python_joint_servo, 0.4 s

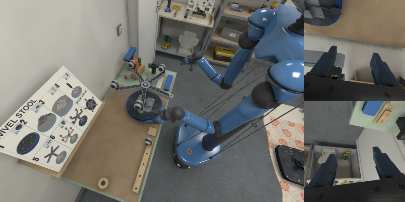R joints 23 -13 130 -23 -91 37, 366 -429 263, 23 -52 -82, 91 41 0, 72. L joints 8 1 121 11 -80 -13, 561 240 306, 68 -10 -73, 13 99 -1, 68. Torso joints 750. Base. Camera 508 678 1129, 7 -57 -82, -97 -22 7
right.servo_j([0.396, -0.224, 2.277, -0.403, -1.584, 0.651])
right.gripper.move(0.072)
left.servo_j([0.136, 0.020, 2.109, 0.190, -1.397, -0.225])
left.gripper.move(0.068)
torso.move(0.750)
base.move(0.000, 0.000, 0.000)

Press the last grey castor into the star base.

right.servo_j([0.395, -0.225, 2.278, -0.404, -1.584, 0.651])
left.servo_j([0.282, -0.082, 1.886, 0.292, -1.127, -0.417])
